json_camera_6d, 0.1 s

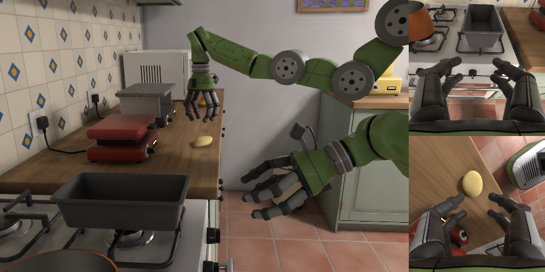R -9 -66 1076, 2 97 24, 78 13 -61, 43, tips 19 -30 147, 18 29 147, -18 29 147, -18 -29 147. L 91 110 584, -88 44 20, 7 -30 95, 55, tips 18 36 147, 18 -36 147, -18 -36 147, -18 36 147. Camera 1278, -1 -95 -30
{"right": {"position": [-0.009, -0.066, 1.076], "rotation": [0.624, -0.198, 0.756, 0.781, 0.134, -0.609], "gripper": 0.043, "thumb": [0.019, -0.030, 0.147], "index": [0.018, 0.029, 0.147], "middle": [-0.018, 0.029, 0.147], "ring": [-0.018, -0.029, 0.147]}, "left": {"position": [0.091, 0.110, 0.584], "rotation": [-0.475, -0.848, -0.234, 0.069, -0.300, 0.951], "gripper": 0.055, "thumb": [0.018, 0.036, 0.147], "index": [0.018, -0.036, 0.147], "middle": [-0.018, -0.036, 0.147], "ring": [-0.018, 0.036, 0.147]}}

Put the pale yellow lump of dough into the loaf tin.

{"right": {"position": [-0.006, -0.056, 1.087], "rotation": [0.614, -0.217, 0.759, 0.789, 0.155, -0.594], "gripper": 0.072, "thumb": [0.019, -0.045, 0.147], "index": [0.018, 0.045, 0.147], "middle": [-0.018, 0.045, 0.147], "ring": [-0.018, -0.045, 0.147]}, "left": {"position": [0.091, 0.110, 0.584], "rotation": [-0.475, -0.848, -0.234, 0.069, -0.300, 0.951], "gripper": 0.056, "thumb": [0.018, 0.036, 0.147], "index": [0.018, -0.036, 0.147], "middle": [-0.018, -0.036, 0.147], "ring": [-0.018, 0.036, 0.147]}}
